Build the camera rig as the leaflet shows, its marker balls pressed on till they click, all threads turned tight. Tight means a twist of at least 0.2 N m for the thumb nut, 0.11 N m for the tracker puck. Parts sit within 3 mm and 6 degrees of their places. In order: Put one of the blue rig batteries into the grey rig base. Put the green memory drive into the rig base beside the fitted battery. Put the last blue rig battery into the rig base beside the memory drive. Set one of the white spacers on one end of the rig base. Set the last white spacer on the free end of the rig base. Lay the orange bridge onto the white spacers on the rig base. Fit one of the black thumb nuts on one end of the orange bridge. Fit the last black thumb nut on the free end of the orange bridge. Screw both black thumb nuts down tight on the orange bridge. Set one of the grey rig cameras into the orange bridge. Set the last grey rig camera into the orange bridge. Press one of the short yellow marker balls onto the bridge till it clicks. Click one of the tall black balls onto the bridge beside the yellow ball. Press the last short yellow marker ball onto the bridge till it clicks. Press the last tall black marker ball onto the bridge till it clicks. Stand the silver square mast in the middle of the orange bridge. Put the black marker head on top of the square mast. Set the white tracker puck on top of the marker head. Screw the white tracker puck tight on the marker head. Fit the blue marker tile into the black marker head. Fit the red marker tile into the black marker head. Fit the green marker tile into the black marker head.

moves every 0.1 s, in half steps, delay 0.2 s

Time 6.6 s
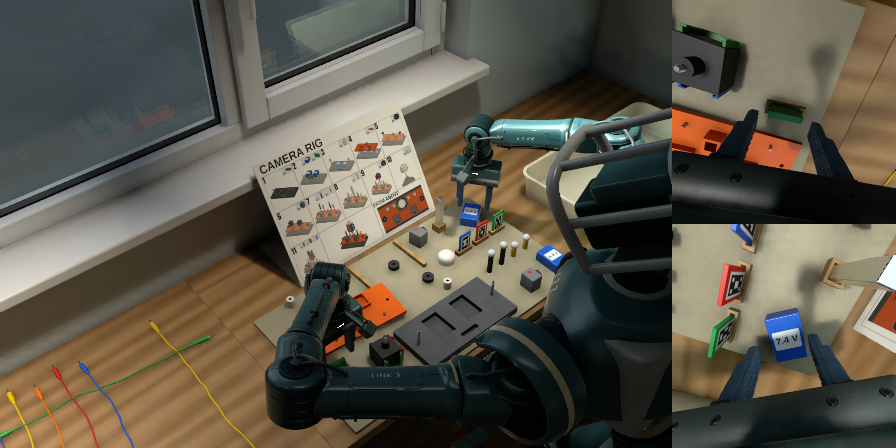C541 R566786588500600500405499531054e629717550 L480785475500600501420500439058e470713403

R492526500
R494532499
R498526500500500500477
R500516500
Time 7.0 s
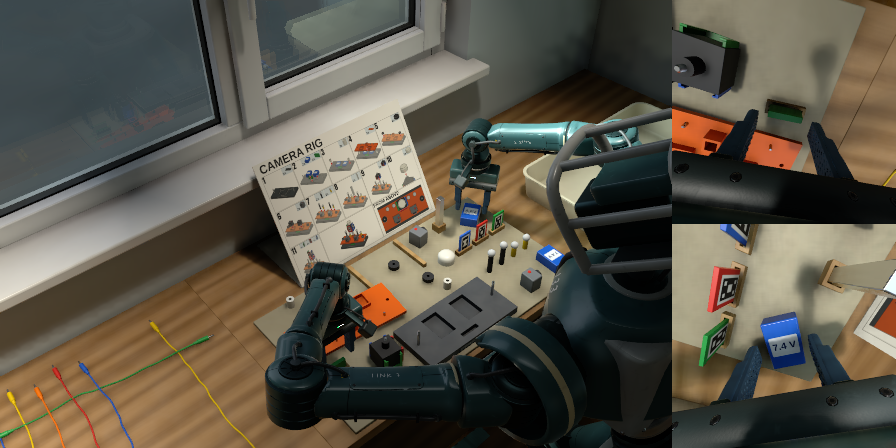C541 R564790588500600500405499531054e628719550 L480785475500600501420500439058e470713403

hold
hold
hold
hold
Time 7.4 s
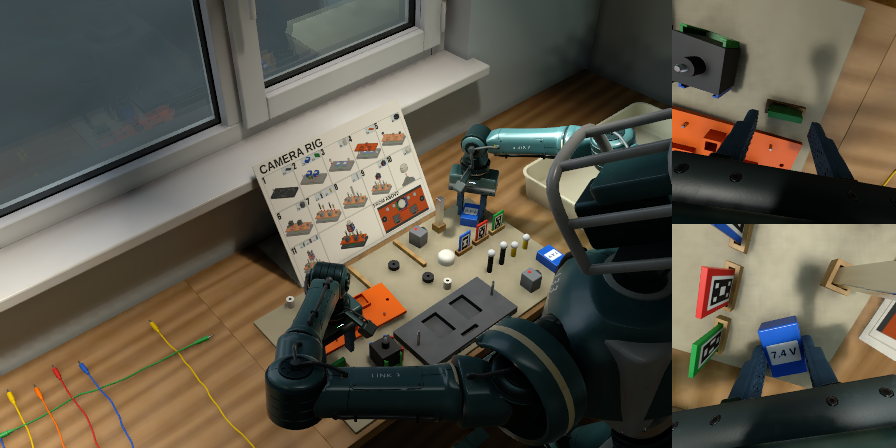C541 R564792588499600500405499531040e627720550 L480785475500600501420500439058e470713403

R500496500
R500480500500506500500
R499460496500514500500
R495438485500526500500e510460500
R494424470500540500500
R489430445500552500500
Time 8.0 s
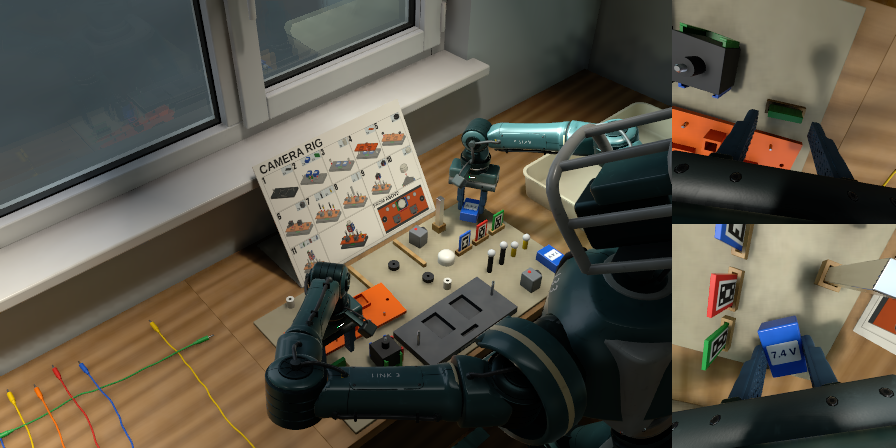C541 R564784587499600500409499541040e629715550 L480785475500600501420500439058e470713403

R486452421500562500500
R481474404500574500500
R479490394498584500500
R478498387498590502500
